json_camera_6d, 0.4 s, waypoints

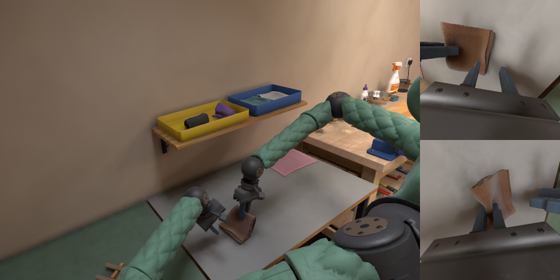R 139 307 1138, -13 95 30, -79 8 -60, 14. L 41 339 1081, 43 65 63, -68 69 -25, 43. Camera 856, -6 -90 -43
{"right": {"position": [0.139, 0.307, 1.138], "rotation": [0.597, 0.313, -0.738, -0.792, 0.085, -0.605], "gripper": 0.014}, "left": {"position": [0.041, 0.339, 1.081], "rotation": [0.595, 0.316, -0.739, -0.677, 0.693, -0.249], "gripper": 0.043}}

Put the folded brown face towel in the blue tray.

{"right": {"position": [0.141, 0.251, 1.116], "rotation": [0.597, 0.312, -0.739, -0.802, 0.206, -0.561], "gripper": 0.010}, "left": {"position": [0.041, 0.339, 1.081], "rotation": [0.595, 0.317, -0.739, -0.677, 0.692, -0.249], "gripper": 0.043}}
